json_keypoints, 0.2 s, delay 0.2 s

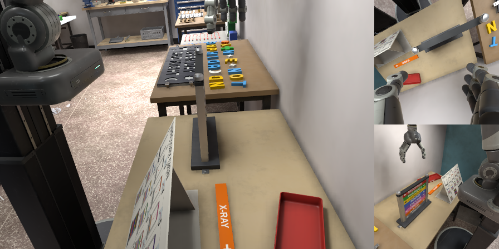R 550 178 474, 0 0 -100, 33 94 0, 138, tips 0 -82 177, 30 79 179, 0 79 179, -30 79 179. Base. Camera 610 -715 623, -19 86 -48, 98 17 -9
{"arm": {"points": [550.1, 178.5, 594.4, 523.9, 104.0, 474.4, 576.3, 252.8, 474.3], "thumb": [0.0, -82.0, 176.6], "index": [30.3, 79.0, 178.6], "middle": [0.0, 79.0, 178.6], "ring": [-30.3, 79.0, 178.6]}, "base": [0.0, 0.0, 0.000]}

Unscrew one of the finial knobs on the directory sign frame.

{"arm": {"points": [540.1, 169.0, 584.3, 489.4, 126.6, 464.4, 590.7, 211.0, 464.2], "thumb": [0.0, -70.9, 176.2], "index": [30.3, 60.9, 178.1], "middle": [0.0, 60.9, 178.1], "ring": [-30.3, 60.9, 178.1]}}
